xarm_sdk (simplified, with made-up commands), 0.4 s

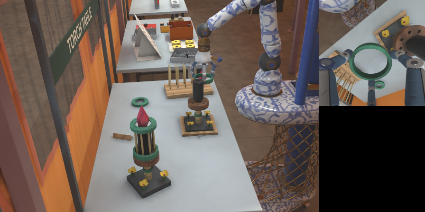R 400 -2 223, 1 -1 -100, 90 44 1, 95, tips 0 -58 147, 46 26 147, -49 27 147. Base. Camera 618 1648 985, 1 -87 -49, -100 2 -6
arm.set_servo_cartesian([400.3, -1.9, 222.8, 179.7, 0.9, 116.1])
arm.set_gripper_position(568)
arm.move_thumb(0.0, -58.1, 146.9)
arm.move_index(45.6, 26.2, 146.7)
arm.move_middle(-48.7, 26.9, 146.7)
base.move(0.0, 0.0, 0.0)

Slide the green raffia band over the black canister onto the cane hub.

arm.set_servo_cartesian([414.3, 42.7, 298.7, 179.7, 0.8, 115.6])
arm.set_gripper_position(481)
arm.move_thumb(0.0, -49.4, 146.9)
arm.move_index(34.8, 20.1, 145.8)
arm.move_middle(-38.5, 20.4, 146.0)
